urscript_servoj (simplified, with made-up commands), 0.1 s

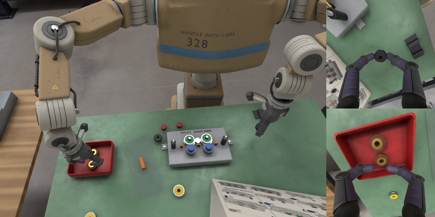R joints 109 41 -130 69 -68 22 37, 458 -443 37, 0 0 -100, 17 99 0, 25, tips 0 -21 130, 0 21 130. L joints 115 18 -109 115 -70 15 157, 341 152 88, 0 0 -100, -88 48 0, 25, tips 0 21 146, 0 -21 147. Torso joints 483. Base. Camera 702 -147 731, -56 -5 -82, -3 100 -5
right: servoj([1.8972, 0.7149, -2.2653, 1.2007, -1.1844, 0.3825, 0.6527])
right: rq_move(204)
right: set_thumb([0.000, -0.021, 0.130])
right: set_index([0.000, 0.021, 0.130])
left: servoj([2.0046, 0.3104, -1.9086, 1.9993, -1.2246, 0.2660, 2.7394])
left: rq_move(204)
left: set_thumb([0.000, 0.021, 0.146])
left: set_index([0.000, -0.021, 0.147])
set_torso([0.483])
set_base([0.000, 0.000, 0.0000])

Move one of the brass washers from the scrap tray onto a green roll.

right: servoj([1.8980, 0.7153, -2.2611, 1.2095, -1.1849, 0.3776, 0.6605])
right: set_index([0.000, 0.021, 0.131])
left: rq_move(234)
left: set_thumb([0.000, 0.005, 0.140])
left: set_index([0.000, 0.002, 0.138])
